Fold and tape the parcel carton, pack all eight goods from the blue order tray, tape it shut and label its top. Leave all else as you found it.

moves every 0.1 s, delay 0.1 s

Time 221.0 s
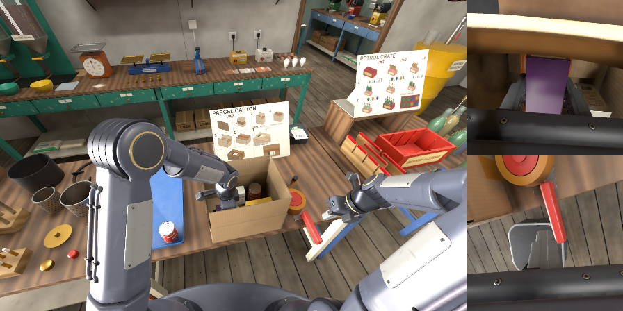C545 R577659331474595517596526500000e575542276 L490674343501600501478499597045e454555307 E500545

hold
hold
L500495499
L500471500
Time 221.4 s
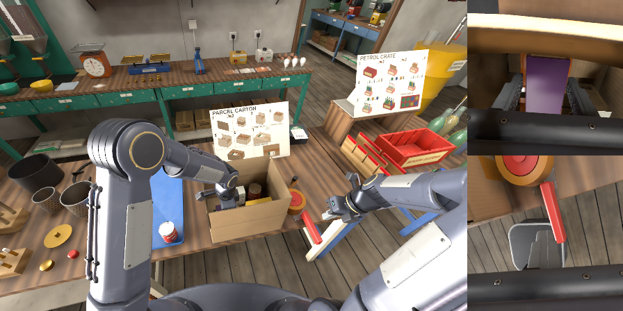C545 R577659331474595517596526500000e575542276 L490673343501600501478499597058e454554307 E500545

L500444500
L501430502500498501500
L501430503499496503500
L495432502499495504500e487485476
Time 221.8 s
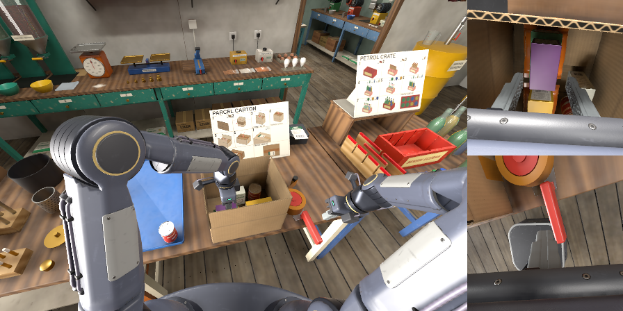C545 R577659331474595517596526500000e575542276 L490658344501600501477499597058e449547298 E500545

L482440497499495504520e482488477
L460459488499495504500
L442480479498495505500
L433497475498494505500
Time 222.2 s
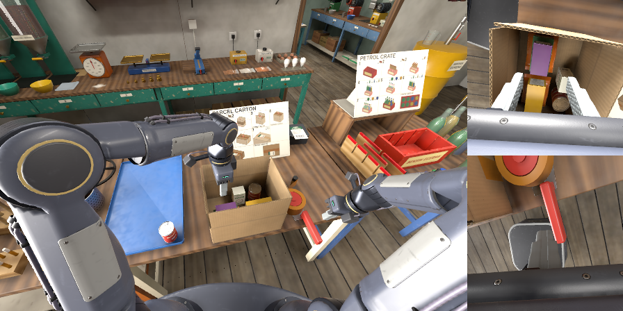C545 R577660331474595517596526500000e575542276 L483630343495600500470499595058e440541286 E500545

L435509475498494504500
L438524476498494504500
L446537479498495505500
L454548481498495505500
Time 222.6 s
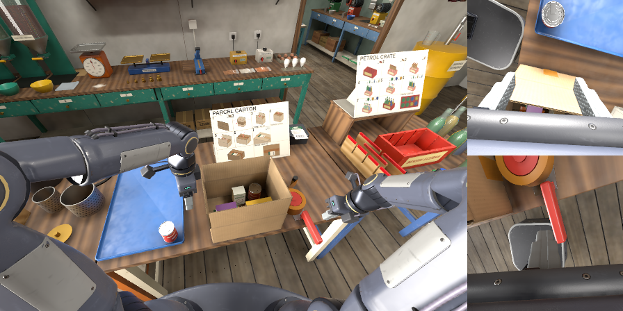C545 R577659331474595517596526500000e575542276 L456634333489599497462499592078e429538275 E500545

L461553483498495504500
L467548486498495504500
L474538489499496503500
L485522493500498502500
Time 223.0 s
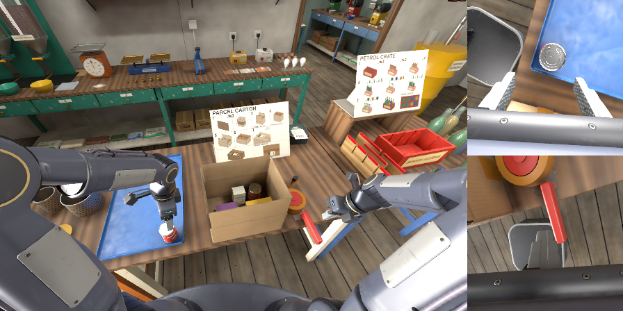C545 R577659331474595517596526500000e575542276 L439655326484598492455500589078e428540280 E500545

L495507496
hold
hold
L497516503
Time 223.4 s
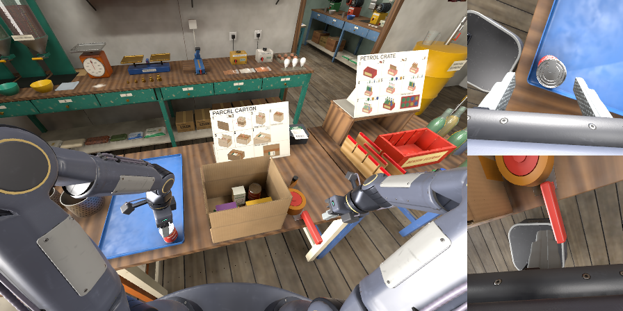C545 R577659331474595517596526500000e575542276 L435661324482598492454499589078e429541284 E500545

L496533506
L497539505
L498537503
L499530500
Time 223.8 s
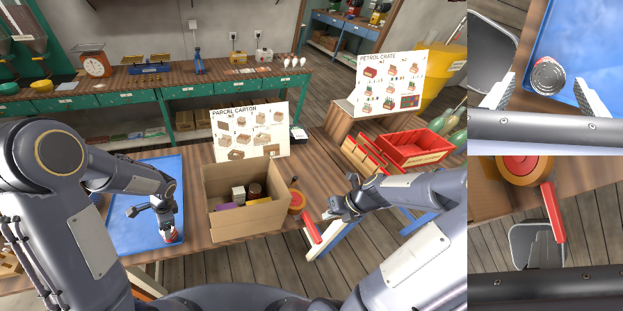C545 R577659331474595517597526500000e575542276 L434672326482598491454499589078e432546294 E500545

L500522499e504514520
L500511499
hold
hold
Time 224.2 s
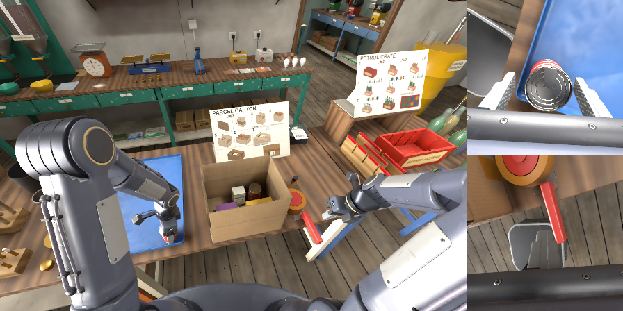C545 R577659331474595517596526500000e575542276 L434682326482598491454499589078e434552303 E500545

L500500499500500500471
hold
hold
hold
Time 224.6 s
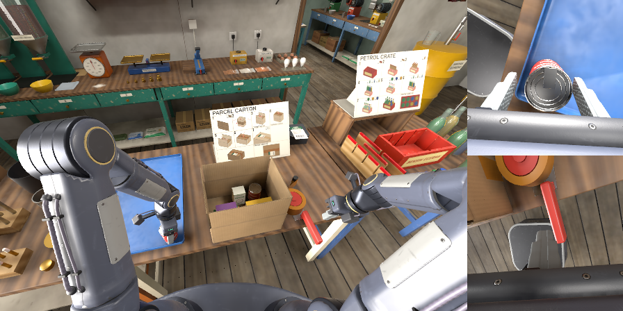C545 R577659331474595517596526500000e575542276 L434682327482598492454499589067e435552303 E500545

hold
hold
hold
L499499499500500500494
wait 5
L501475500
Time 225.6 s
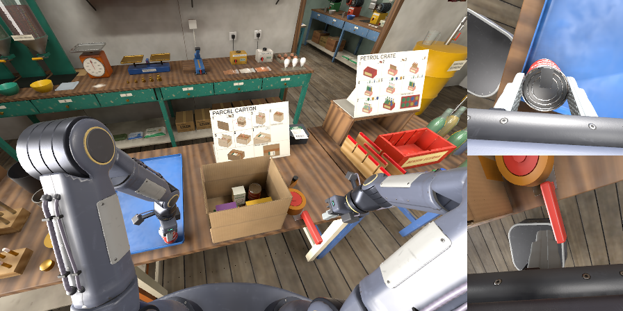C545 R577659331474595517596526500000e575542276 L434682327482598492454499589054e434552303 E500545

L503452501500502500500
L508443504500513500500
L513443508500525500500
L518446512500531500500
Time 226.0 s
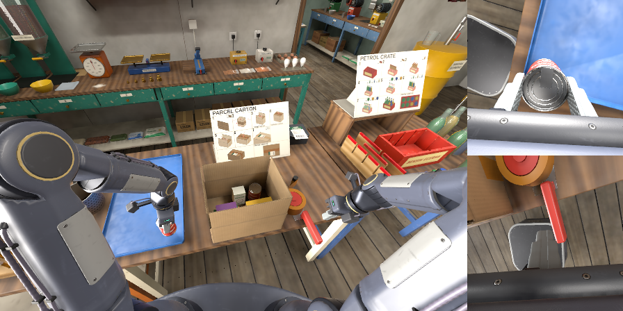C545 R577659331474595517596526500000e575542276 L436663328481598494465499594054e431544290 E500545

L521448513500532500500
L523449514500533500500
L524450514500532500500
L526449516500533500500
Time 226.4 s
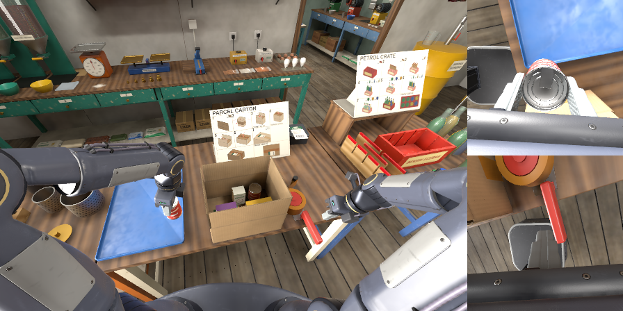C545 R577659331474595517596526500000e575542276 L444644333480598502506499600054e427539276 E500545

L527453516500533500500
L532459519500533500500
L538466522500532500500
L546477526500533500500
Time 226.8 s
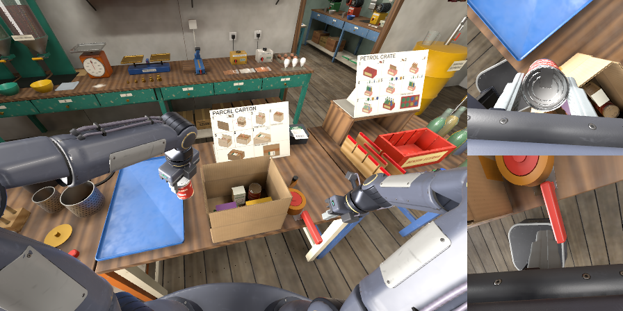C545 R577659331474595517597526500000e575542276 L458622342484598512557499582054e427538272 E500545

L549489527500533500500
L549498528500533500500
L548506528501532500500
L537521526501527499500
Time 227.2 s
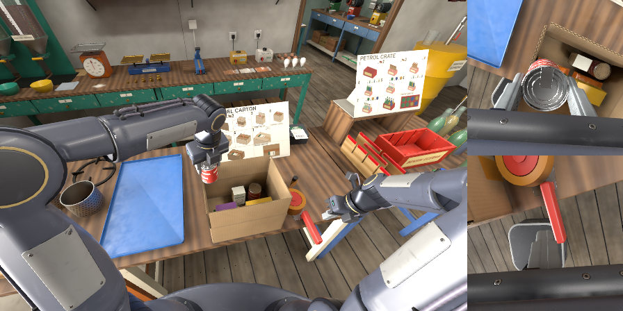C545 R577659331474595517597526500000e575542276 L479618354491598517589500545054e434540284 E500545

L523537523501520499500e511516534
L505548517500511499500
L494554510
L489556505501500500500
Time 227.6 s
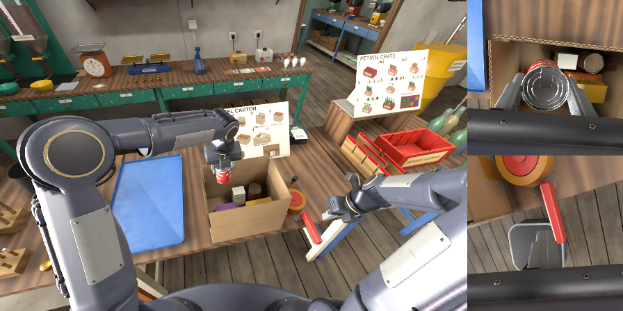C545 R577660331474595517596526500000e575542276 L487632363496598519597499522054e439547297 E500545

L490557503
L493556502
L496555500
L498552498
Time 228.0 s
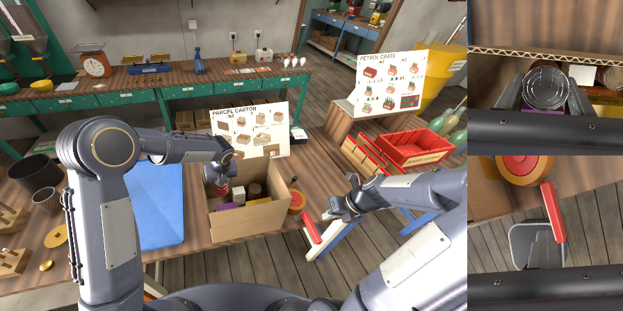C545 R577660331474595517596526500000e575542276 L484656365496598519598499522054e443553306 E500545

L498545498
L498538498e509519518
L499528499
L499515499
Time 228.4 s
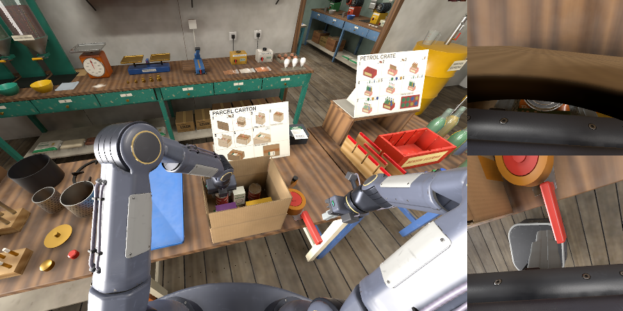C545 R577660331474595517596526500000e575542276 L484677365496598519598499522054e449562315 E500545

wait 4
L499499499
hold
hold
R492494509495514504500 L499499499500500500513
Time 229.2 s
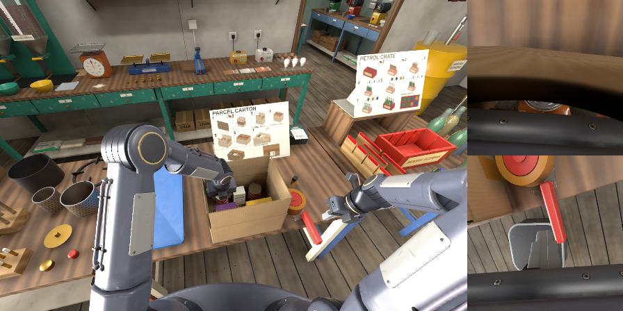C545 R577660331474595517596526500000e575542276 L484681365496598520598499522054e450564317 E500545

R485488519490527508500
R481485524487532509500 L499497500
R481485523487533509500 L499493499
R481485523486534509500 L499482499
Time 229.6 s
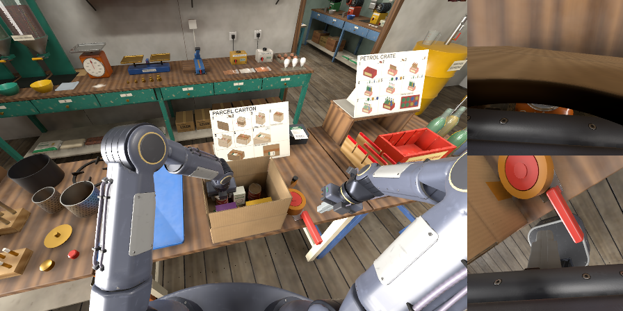C545 R572656337470594514589533468000e572542280 L483681365496598519598499522067e450564317 E500545

R482485523486533509500 L499471498
R482486523485532509500 L500466499
R481486524484533508500 L500465499
R482486524484533507500 L500466499
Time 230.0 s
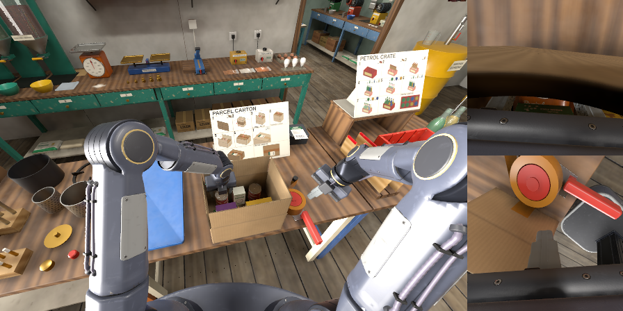C545 R566651346465593510562532429000e566543287 L483672365496598520598499522067e446559312 E500545

R481485524484533507500 L500466499
R482485523483532507500 L501467498
R482484523482532507500 L501466498
R482482523482532506500e480510519 L502465498
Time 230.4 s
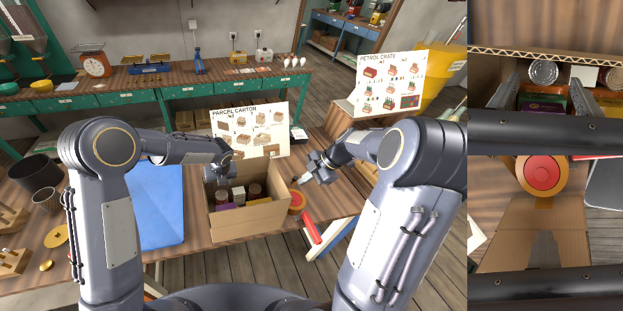C545 R557644358458591506512512401000e559546294 L484656365496598519597499522067e443553306 E500545

R481479523481532505500 L503465497
R482479523481531505500 L504466496
R482481524480532505500 L506466495
R482485523480531504500 L506467494
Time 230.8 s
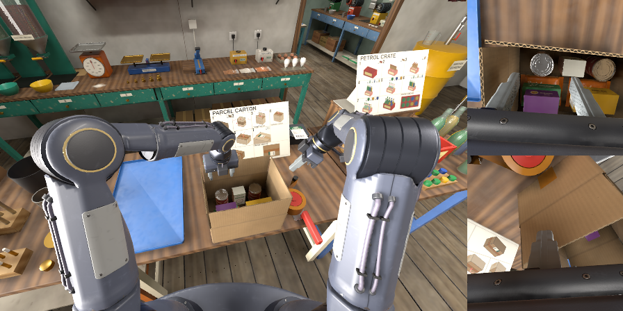C545 R550635369453588501467483407000e552550302 L485641364497598520597499522067e441548300 E500545

R482488523480530504500 L504469494499500500540
R482491523479530504500 L492476494495500499540
R482493524478531503500 L479483494490501498540
R482491524477530502500 L468489494486501497540
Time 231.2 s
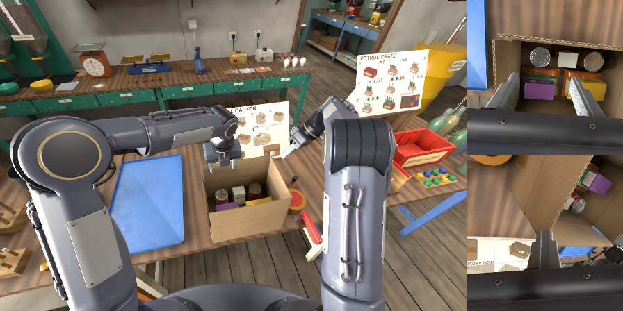C545 R542630379447585497433457439000e547557310 L486629362497599517598499522067e439546296 E500545

R483488521479527502500 L468492494486501496540
R490491512487517502500 L480495496491500498528
L493497497
hold
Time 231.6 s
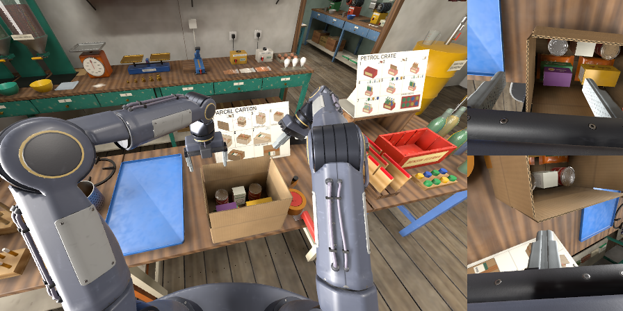C545 R536627387444582493420443481000e546565317 L475625360502600499598499521110e433547295 E500545

R500499499500501500500
hold
hold
hold
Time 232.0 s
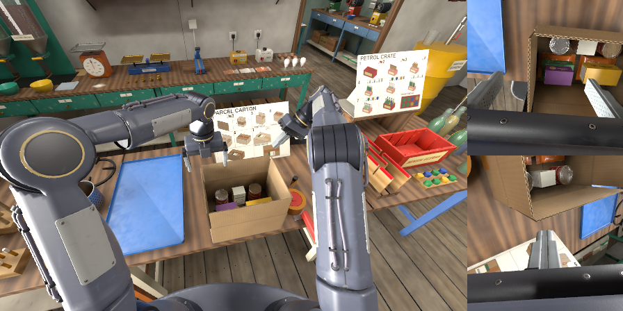C545 R536626388443582494420443483000e545565318 L474625359501600499598499521110e433547296 E500545

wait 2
B499500500
B491496500
R500499498 B478490501
B465484503
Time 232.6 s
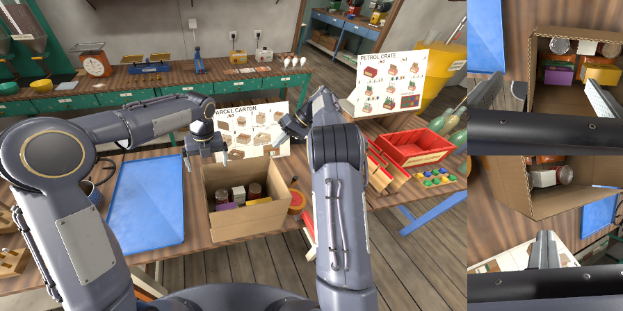C545 R536627387443582493420443483000e546565316 L475626359501600499598499521110e433547295 E500545

B458480503
B458481503
B468485502
B484492501
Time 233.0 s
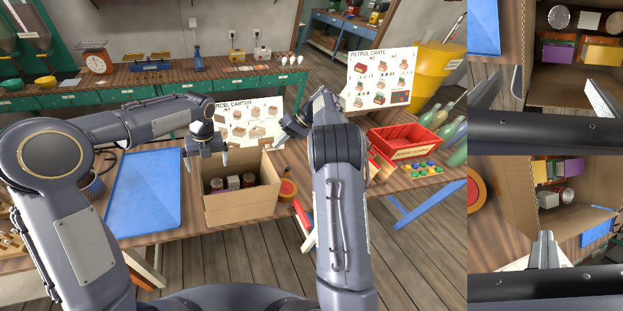C545 R536626387443582494420443483000e545564318 L474625359501600499598499521110e432547296 E500545

hold
hold
hold
hold
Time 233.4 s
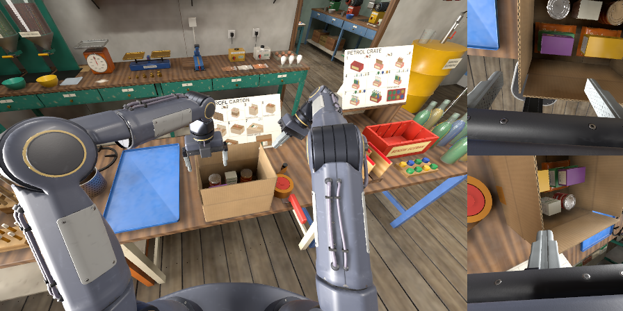C545 R536627388443582494420443483000e545565318 L474625360501600499598499521110e433547296 E500545

hold
hold
hold
R498516499 L501516500
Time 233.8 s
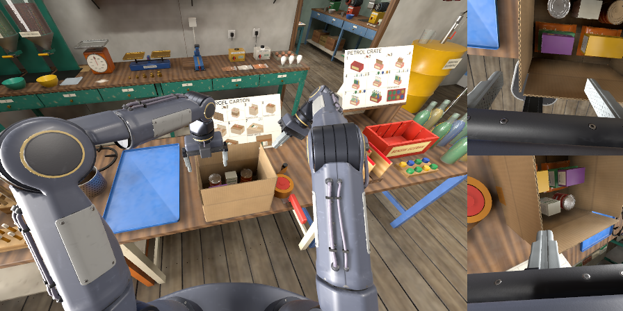C545 R536626388443582494420443483000e545565318 L474625360501600499598499521110e433547296 E500545

R496532499 L502533501
R497541500 L502541501
R497538499 L501537500
R491523496 L505522499
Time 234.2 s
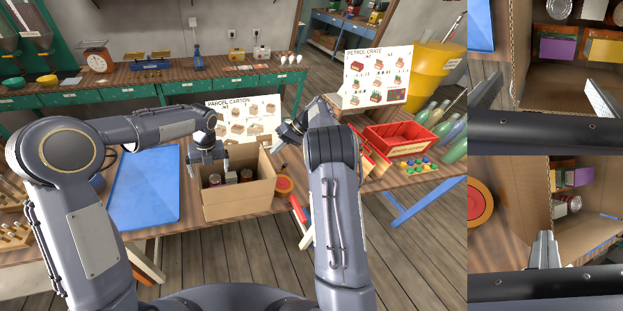C545 R535638388443582493420443483000e545568320 L475637360501600499598499521110e434550300 E500545

R483507495 L510507500
R478501494 L512500501
R476503494 L513500502
R473510493 L517501503
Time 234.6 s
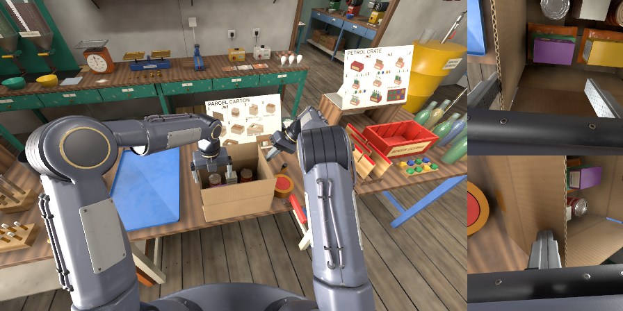C545 R529644386443582494420443483000e541568320 L478643361501600499598500521110e436551303 E500545

R472516493e483504500 L521503504
R477523494e484508503 L525507504
R486526496 L527511505
R495525498 L527515505
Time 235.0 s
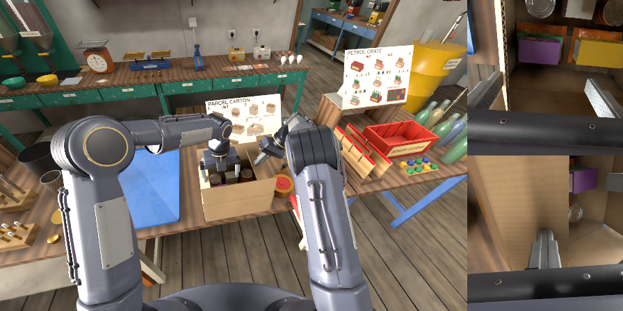C545 R520649385443582494420443483000e535568319 L485644362500600499598500522110e442554307 E500545

R500522499 L526520504
R503517500 L521523503
R504513499 L516525502
R504508499 L510524501
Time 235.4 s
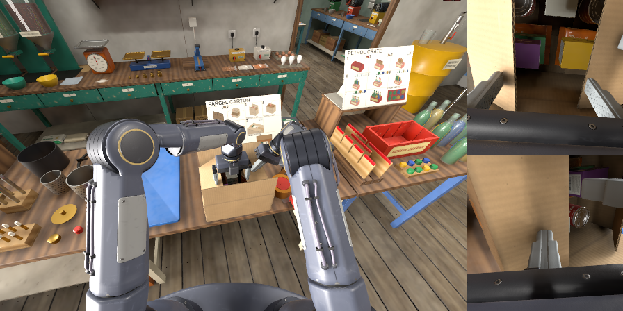C545 R517658384442582493420442483000e534572322 L496652365500600499598500521110e449559313 E500545

R503505499 L507521500
L504514500
L502509499
L501504499
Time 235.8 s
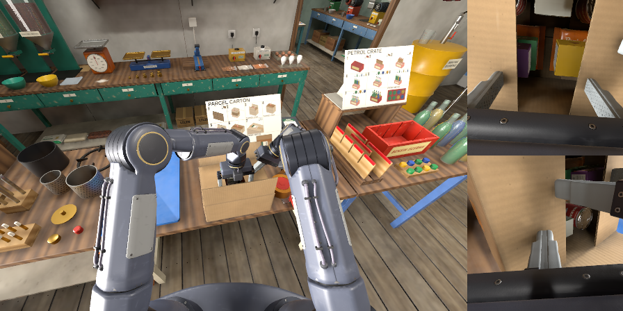C545 R517660384442581494420442483000e534572322 L499661365500600499598500521110e453563316 E500545

R503501499 L501502499
hold
hold
R505478501503502499500
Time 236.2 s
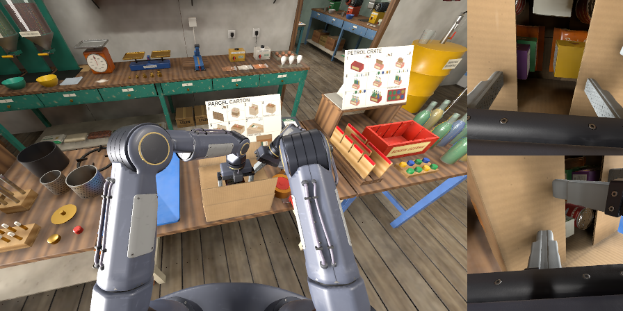C545 R517661384443582494420442483000e534573322 L499662365500600499598500521110e453563316 E500545

R508456503506504500500
R508443503507505500500
R507445503507505500500
R505447509507504500500e502481483
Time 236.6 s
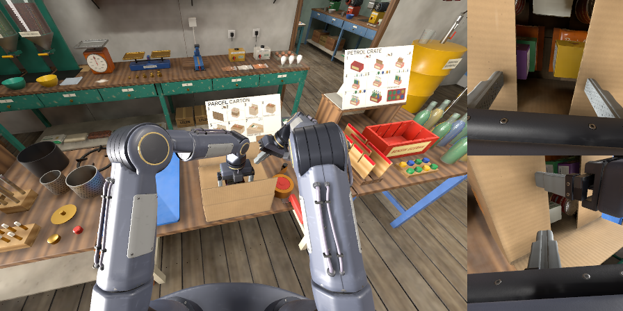C545 R520643385443582504419444483000e536563315 L499662365501600499598500521110e453563316 E500545

R501455518507504500500
R492472533507504500500
R486490544507504501500
R482506549507505501500
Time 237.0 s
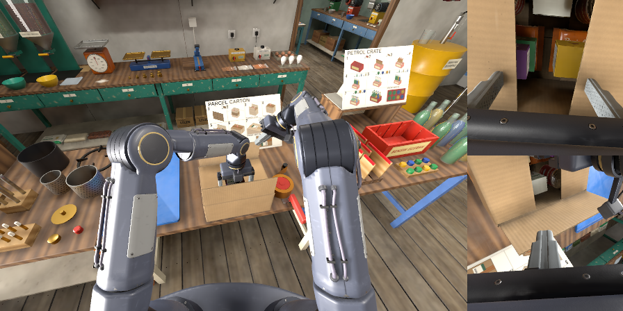C545 R519627396443581516418446482000e536559311 L499662366501600499598500521110e453563316 E500545

R483516545507505501500
R489531529507505501500
R496542512507504500500e492513508
R501529492
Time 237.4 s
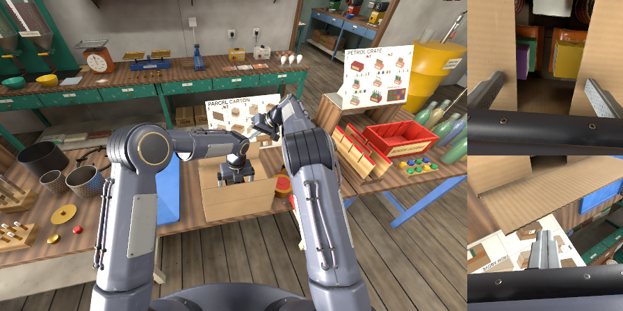C545 R513637412444578527417447483000e535570320 L499662365501600499598500521110e453563316 E500545

R504511479501501500500
R506501470497498500500
R507504465494496499500
R507510466493496498500
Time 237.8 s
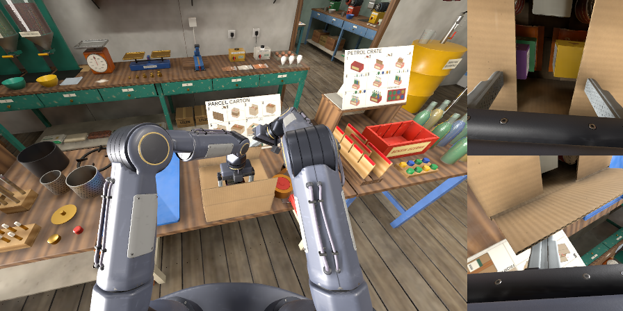C545 R514642405444578527417447483000e533566317 L499662365501600499598499521110e453563316 E500545

R506516469492495498500
R504523474491495498500
R504529478491495498500
R503531485492495498500
